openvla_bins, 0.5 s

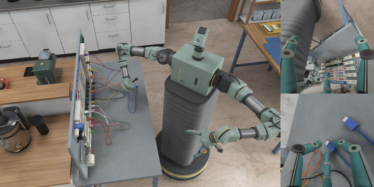R -108 -73 2031, -5 -5 100, 11 99 5, 32, tips 0 -24 146, 20 12 147, -21 12 147. L 330 282 1352, -38 32 87, -21 88 -42, 142, tips 0 82 147, 71 -41 147, -71 -41 147. Base. Camera 1491, -4 -67 -74

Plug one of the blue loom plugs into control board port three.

129 134 134 128 128 128 59 128 128 128 129 129 128 128 128 128 128 128 128 128 128 128 255 128 128 128 128 128 128 128 128 128 128 128 128
